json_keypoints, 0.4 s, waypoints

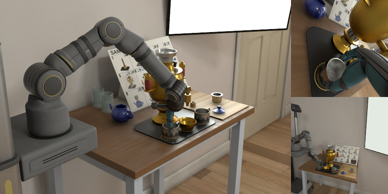R 535 -109 50, -1 2 -100, 76 65 0, 57, tips 12 5 105, 19 75 106, 6 75 105. Base. Camera -635 -1058 730, 69 64 -35, 68 -74 -1
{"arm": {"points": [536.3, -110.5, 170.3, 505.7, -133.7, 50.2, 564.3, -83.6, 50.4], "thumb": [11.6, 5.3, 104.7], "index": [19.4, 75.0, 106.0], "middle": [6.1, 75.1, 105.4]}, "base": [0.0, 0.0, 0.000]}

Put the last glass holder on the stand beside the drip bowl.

{"arm": {"points": [536.1, -110.3, 166.0, 506.0, -132.7, 45.9, 563.4, -83.6, 46.1], "thumb": [11.4, 4.7, 104.7], "index": [19.5, 75.6, 106.4]}, "base": [0.2, 0.5, -0.001]}
